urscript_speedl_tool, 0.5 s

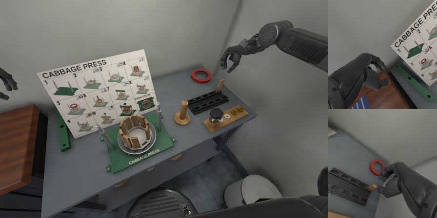R 308 383 557, -1 100 0, -39 0 92, 18, tips 15 30 124, 24 63 126, 6 64 126, -10 40 66, -21 39 59. L -518 316 323, 0 100 0, 23 0 -97, 29, tips 15 -25 124, 23 -69 125, 6 -69 125, -10 -40 66, -21 -39 60. Base. Head -9 49. Camera 573, 1 78 62, 100 -1 0

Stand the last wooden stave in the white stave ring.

speedl(in_tool([-0.028, 0.014, 0.104, 0.00, 0.00, -0.05]), a=5) # right
rq_move(205) # right
set_thumb([0.000, 0.000, 0.000]) # right
set_index([0.000, 0.000, 0.000]) # right
set_middle([0.000, 0.000, 0.000]) # right
set_ring([0.000, 0.000, 0.000]) # right
set_little([0.000, 0.000, 0.000]) # right
speedl(in_tool([0.001, -0.001, 0.000, 0.00, 0.00, 0.00]), a=5) # left
rq_move(178) # left
set_thumb([0.000, 0.000, 0.000]) # left
set_index([0.000, 0.000, 0.000]) # left
set_middle([0.000, 0.000, 0.000]) # left
set_ring([0.000, 0.000, 0.000]) # left
set_little([0.000, 0.000, 0.000]) # left
set_base([0.000, 0.000, 0.000])
set_head([0.00, 0.00])
